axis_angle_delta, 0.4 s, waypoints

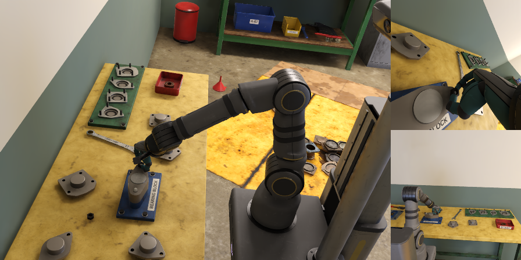R 458 -51 66, 1 -1 -100, 54 -84 2, 4, tips 15 28 90, 15 51 91, 5 37 53. Base. Camera 350 812 836, -3 -81 -58, -99 -4 11

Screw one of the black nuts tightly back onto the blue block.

position: 0.0 0.3 0.1; rotation: -0.02 0.01 -1.00 56.8; gripper: 0.0; thumb: 0.2 1.4 -0.7; index: 0.3 -1.5 -0.9; middle: 0.0 0.0 0.0
base: 0.0 0.0 0.0
